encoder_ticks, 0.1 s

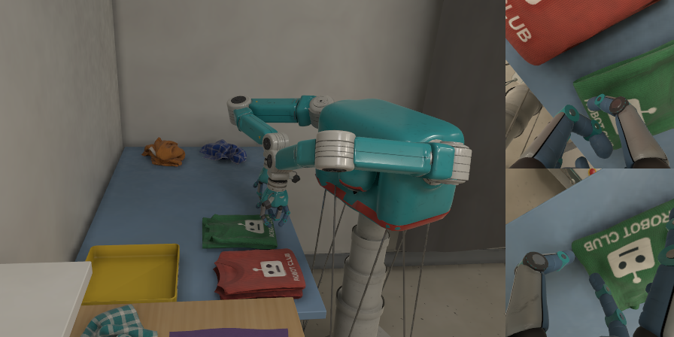R joints 66 63 -75 144 70 -86 95, 288 -220 89, 8 -3 -100, 100 -2 8, 28, tips 0 -33 123, 98 0 106, 0 8 123, -98 0 106. L joints 105 10 -98 92 -85 63 100, 350 -79 85, 8 -2 -100, 100 -2 8, 25, tips 0 5 121, -17 0 79, 0 -33 123, -99 0 106. Torso joints 421. Base. Camera 990 984 786, -43 -82 -38, -89 45 4
2798,2768,1195,3682,2850,1065,3135,28,0,-33,123,98,0,106,0,8,123,-98,0,106,3239,2157,937,3091,1082,2768,3182,25,0,5,121,-17,0,79,0,-33,123,-99,0,106,421,0,0,2048

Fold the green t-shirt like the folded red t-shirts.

2775,2758,1173,3689,2789,1061,3151,28,0,-33,123,98,0,106,0,8,123,-98,0,106,3232,2149,919,3102,1042,2741,3216,25,0,5,121,-17,0,80,0,-33,124,-98,0,106,421,0,0,2048
